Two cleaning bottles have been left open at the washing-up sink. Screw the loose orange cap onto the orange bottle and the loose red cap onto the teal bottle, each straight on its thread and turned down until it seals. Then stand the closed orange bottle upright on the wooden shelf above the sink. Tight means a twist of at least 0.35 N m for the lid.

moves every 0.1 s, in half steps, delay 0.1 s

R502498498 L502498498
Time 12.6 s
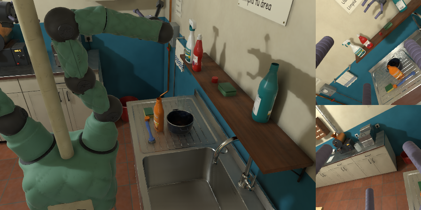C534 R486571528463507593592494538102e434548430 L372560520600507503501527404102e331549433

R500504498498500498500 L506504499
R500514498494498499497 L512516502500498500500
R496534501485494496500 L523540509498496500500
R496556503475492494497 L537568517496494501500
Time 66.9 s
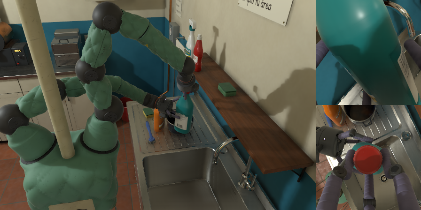C534 R540650504512582555594473521040e463549452 L540683510585500447447500415102e430633499

R575452433500510498500
R563426430500518498500
R547394431500526498500
R532372431500532498500
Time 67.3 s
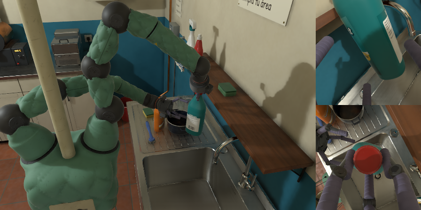C534 R553644494515582555595472516040e468549456 L540683510585500447447500415102e430633499

R524358430502536498500
R522352430502538498500
R522350430502540500500
R522350430500540500500
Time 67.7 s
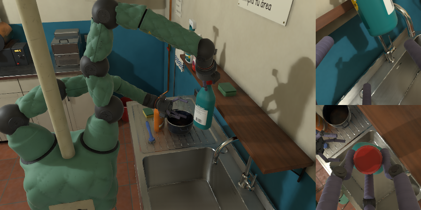C534 R559623483526582551596472498040e459546459 L539683510585500447447500415102e429633499

R521354432500540500500
R520362441500540498500
R520392459502540498500
R523428480502540498500 L495496497
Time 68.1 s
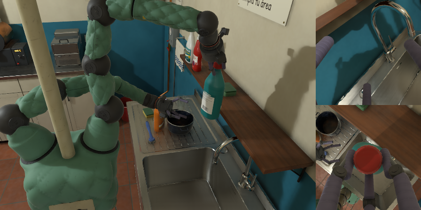C534 R563599472536583543593472476040e455545464 L540683510585500447447500415102e430633499

R537470503502540498500
R555500514500540498500
R579510515502538498500
R600510506502536498500
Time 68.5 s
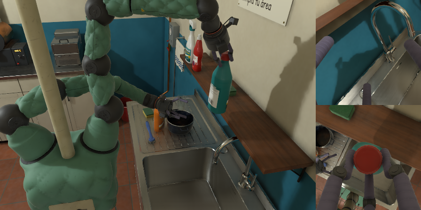C534 R569592471545583533585472455040e455545462 L539683510585500447447500415102e429633499

R617502497501534496500
R624500492501534496500
R626498490501536496500
R622498488501536496500
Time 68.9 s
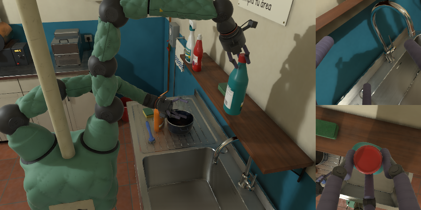C534 R588595472551583524574472438040e469545457 L540683510585500447447500415102e430633499

R614502490499534496500
R603506489499530496500
R581516490500522498500
R555522490502516498500
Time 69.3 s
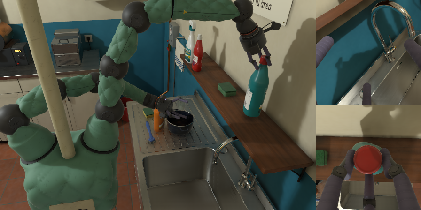C534 R610597471555583512559472424040e490551457 L539683510585500447447500415102e429633499

R529526492
R509522495
R497516494
R495508497
